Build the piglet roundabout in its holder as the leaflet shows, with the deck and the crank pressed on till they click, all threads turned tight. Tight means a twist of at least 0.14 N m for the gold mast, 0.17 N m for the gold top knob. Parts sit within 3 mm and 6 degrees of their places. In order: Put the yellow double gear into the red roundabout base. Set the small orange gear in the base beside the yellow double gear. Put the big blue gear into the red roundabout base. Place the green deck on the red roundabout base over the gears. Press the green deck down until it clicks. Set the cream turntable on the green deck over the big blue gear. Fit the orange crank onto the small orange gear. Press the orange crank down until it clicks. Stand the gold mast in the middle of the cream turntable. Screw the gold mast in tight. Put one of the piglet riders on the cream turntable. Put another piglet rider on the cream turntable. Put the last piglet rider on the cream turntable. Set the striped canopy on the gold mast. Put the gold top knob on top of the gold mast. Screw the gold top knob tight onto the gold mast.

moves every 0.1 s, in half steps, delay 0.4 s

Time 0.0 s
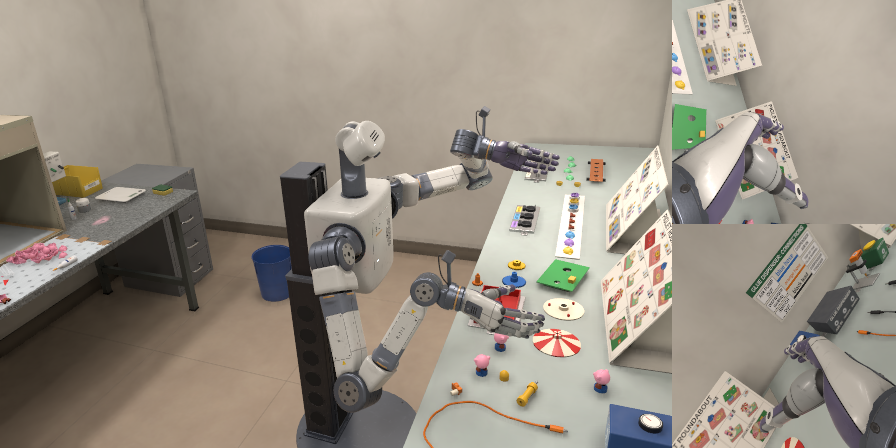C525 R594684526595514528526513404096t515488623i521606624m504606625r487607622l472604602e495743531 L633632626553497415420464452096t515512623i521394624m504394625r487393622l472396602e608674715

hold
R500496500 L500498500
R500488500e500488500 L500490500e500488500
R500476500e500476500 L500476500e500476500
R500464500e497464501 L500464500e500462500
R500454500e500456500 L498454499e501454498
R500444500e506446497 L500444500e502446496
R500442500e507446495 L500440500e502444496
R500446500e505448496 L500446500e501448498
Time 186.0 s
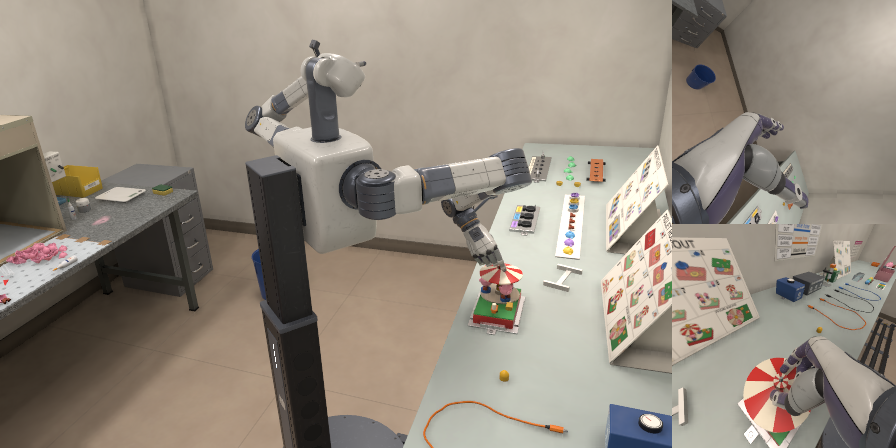C525 R606711620549587501503499400019t515523624i515569626m507545564r490542558l478541553e598624583 L509582743585497553549464420096t515512623i521394624m504394625r487393622l472396602e427620735

Rm500500502r500500502
Rr500500502
Rl501500501
R500494500r500499501
R497480501
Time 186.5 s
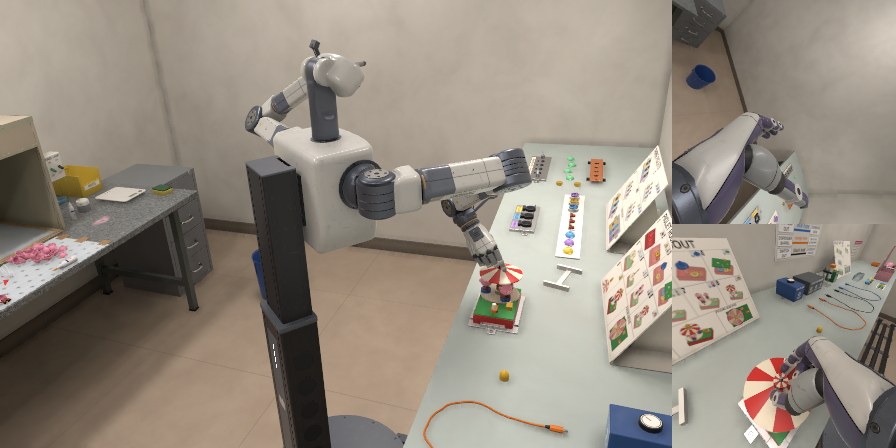C525 R606711620549587501503499400018t515524624i516570626m506543573r490541564l478540558e598624583 L509582743585497553549464420096t515512623i521394624m504394625r487393622l472396602e427620735

R496466500
R494454499
R496456500
R496462500
R497474501
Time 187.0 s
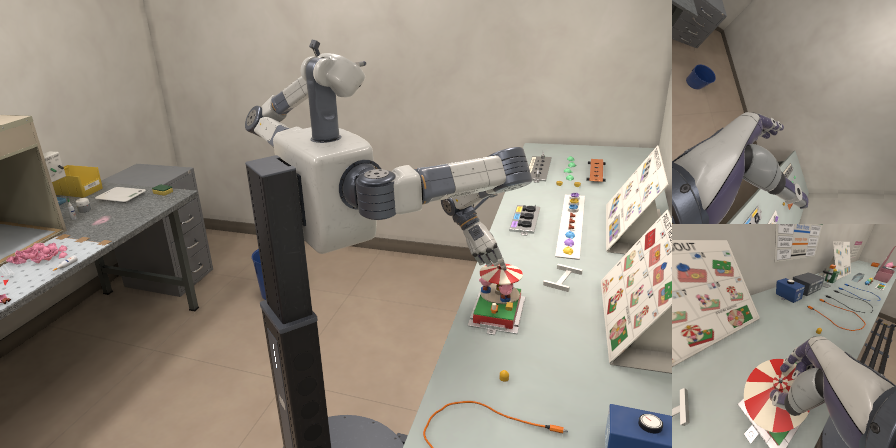C525 R606708620549587501503499400018t515524624i516570626m506543574r490540566l479540559e598623582 L509582743585497553549464420096t515512623i521394624m504394625r487393622l472396602e427620735

hold
hold
hold
hold
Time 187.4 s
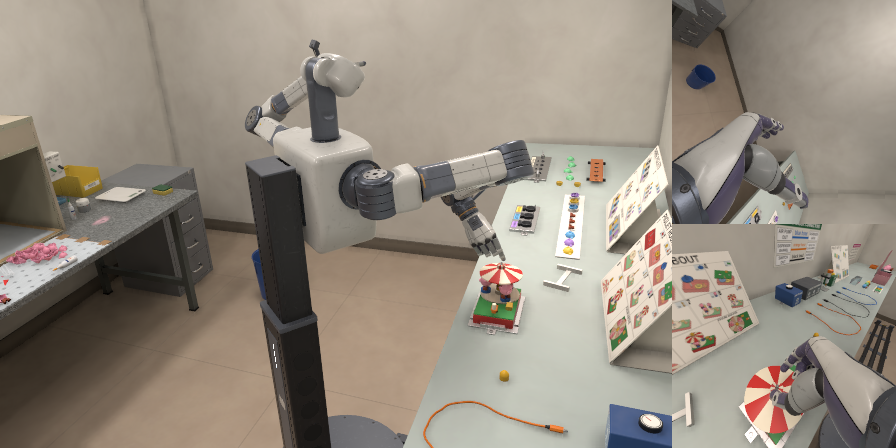C525 R605701620549587501503499400018t515524624i516570626m506543574r490540566l479540559e598618581 L509582743585497553549464420096t515512623i521394624m504394625r487393622l472396602e427620735

Rt500496501i500505501m500500504
Rt499486502i502516502m499504521
Rt500474501i505528501m498527543
Rt500471498i505528498m498551544
Rt500479497i506519497m501552526
Rt500489497m502537506
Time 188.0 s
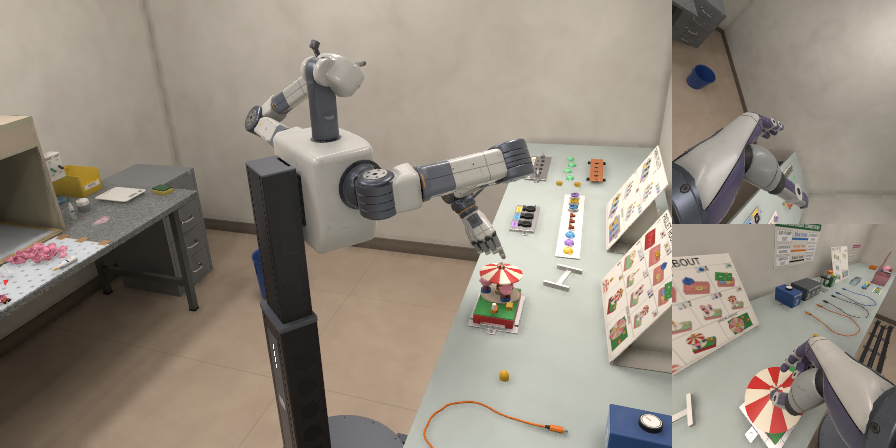C525 R605700620549587501503499400020t515523625i516571626m506543575r490540566l479540559e598617580 L509582743585497553549464420096t515512623i521394624m504394625r487393622l472396602e427620735

Rm502517500
hold
R497500496t500506501i500494501m500493500
R489504483501500503500t500516502i500488501m500489500
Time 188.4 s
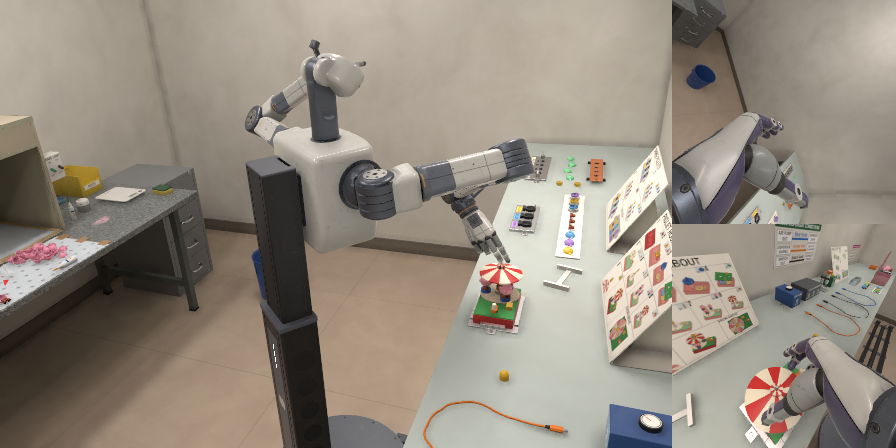C525 R605700620549587501503499400090t515492624i521604625m504589626r490540566l479540559e598617580 L509582743585497553549464420096t515512623i521394624m504394625r487393622l472396602e427620735

R477510466501498507500t500515501m500489500
R460520438500498513500t500512500m500488500
R446526418500498518500t500509500i501494499m500488500
R438532398499498520500t500512500i500491500m500488500
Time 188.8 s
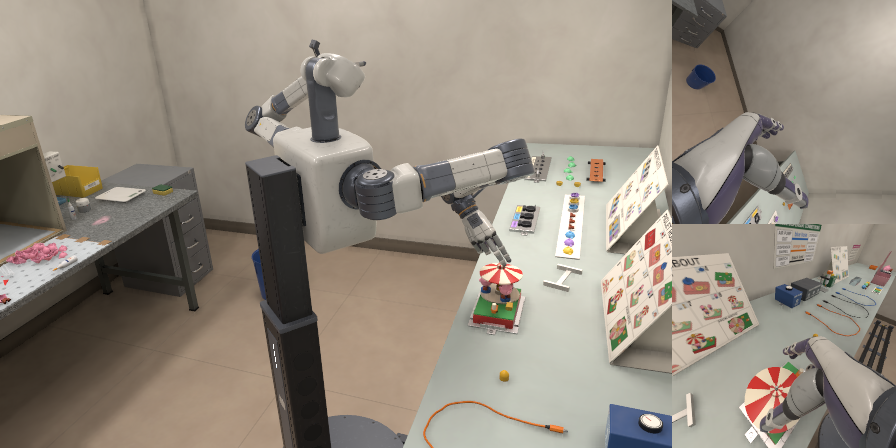C525 R605700620549587501503499400096t515489623i523602626m506603626r490540566l479540559e598617580 L509582743585497553549464420096t515512623i521394624m504394625r487393622l472396602e427620735

R440532390500496522500t500512500i500490500m500488500
R447536382500496522500i500490500m500495500e504506410
R456536378499496524500t500502500i500491500m500495500e499504398
R467536374498496521500t500502500
